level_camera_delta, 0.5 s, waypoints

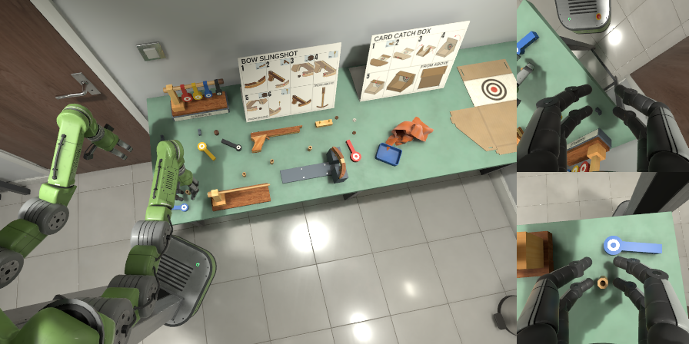R -294 1166 244, 5 90 -43, -99 0 -12, 30, tips 18 -23 147, 18 23 146, -18 23 146, -18 -23 147. L -527 1028 390, 9 100 -1, -87 8 48, 32, tips 19 24 147, 18 -24 146, -18 -24 146, -18 24 147. Base. Camera 2052, 0 96 28, 100 0 0

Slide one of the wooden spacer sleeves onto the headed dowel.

R500507500501500500501i500500500m500500500r500500500 L500500500t500500500i500500500m500500500r500500500 B500500500
